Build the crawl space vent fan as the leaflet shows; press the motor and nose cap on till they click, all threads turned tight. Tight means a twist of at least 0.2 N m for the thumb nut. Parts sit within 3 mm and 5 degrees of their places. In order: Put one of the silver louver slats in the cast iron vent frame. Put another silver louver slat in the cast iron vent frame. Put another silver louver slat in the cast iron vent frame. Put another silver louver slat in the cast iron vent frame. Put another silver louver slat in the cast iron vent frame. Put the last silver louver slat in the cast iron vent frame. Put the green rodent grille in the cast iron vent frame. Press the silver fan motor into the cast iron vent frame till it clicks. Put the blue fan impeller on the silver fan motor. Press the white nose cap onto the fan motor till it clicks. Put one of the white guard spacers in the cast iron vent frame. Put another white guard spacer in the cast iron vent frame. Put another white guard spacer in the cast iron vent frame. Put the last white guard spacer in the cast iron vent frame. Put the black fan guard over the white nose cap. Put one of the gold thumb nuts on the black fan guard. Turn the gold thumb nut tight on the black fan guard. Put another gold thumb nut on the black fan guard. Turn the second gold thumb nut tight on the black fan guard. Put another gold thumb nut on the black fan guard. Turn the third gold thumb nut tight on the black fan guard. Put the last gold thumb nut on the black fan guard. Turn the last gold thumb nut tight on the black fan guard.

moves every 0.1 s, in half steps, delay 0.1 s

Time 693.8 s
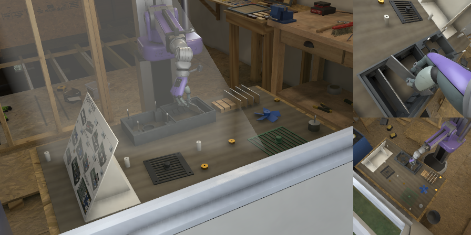C528 R498695639531593517436534431000t516539622i524554621m509552623r492529564l483531556e491636677

R501508506494502496500
R501508506496504495500
R503508505
R504508503498500501500
R504510503
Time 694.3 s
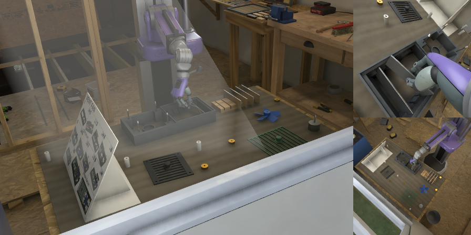C528 R499698641534593513436533431000t516539622i524554621m509552623r492529564l483531556e491639680

R504510503500500500500
R504508503
R502508504
R502510504
R498498501
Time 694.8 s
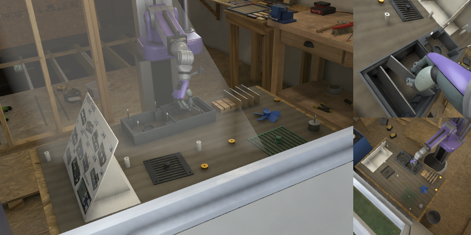C528 R500700641533593512436532431000t517540621i524555621m508552622r492529564l483531556e492641680

hold
hold
hold
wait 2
R496492502
R493488499
